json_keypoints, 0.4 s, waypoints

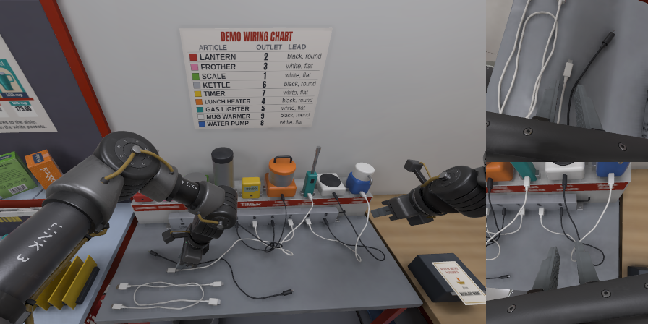R 498 -408 247, 50 12 -86, 23 -97 0, 23. L 489 171 64, -1 50 -86, 100 2 0, 23. Base. Head -3 36. Camera 138 -5 694, 81 -4 -59, -5 -100 0
{"right": {"points": [438.0, -422.5, 349.7, 493.0, -386.8, 247.0, 503.0, -428.4, 246.8]}, "left": {"points": [489.9, 111.0, 167.7, 510.5, 171.7, 64.0, 467.2, 171.0, 64.0]}, "base": [0.0, 0.0, 0.000], "head": [-0.052, 0.628]}

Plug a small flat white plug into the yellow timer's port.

{"right": {"points": [438.0, -422.2, 349.8, 493.0, -386.5, 247.1, 503.1, -428.2, 246.9]}, "left": {"points": [487.2, 146.2, 131.0, 510.3, 206.1, 27.3, 467.1, 207.1, 27.3]}}
